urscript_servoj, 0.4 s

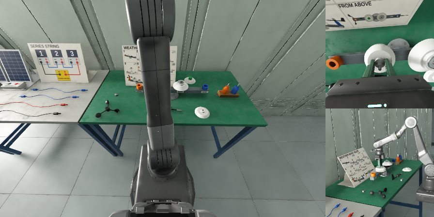R joints -10 29 84 0 67 10, 542 16 117, 0 0 -100, -1 -100 0, 29. Torso joints 350. Base. Head 0 50. Camera -92 0 588, 64 0 -77, 0 -100 0
servoj([-0.1691, 0.5118, 1.4702, -0.0002, 1.1613, 0.1830])
rq_move(188)
set_torso([0.350])
set_base([0.000, 0.000, 0.0000])
set_head([0.0002, 0.8710])

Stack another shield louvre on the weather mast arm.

servoj([-0.1697, 0.5127, 1.4700, 0.0002, 1.1626, 0.1833])
rq_move(126)
set_base([0.000, 0.000, 0.0001])
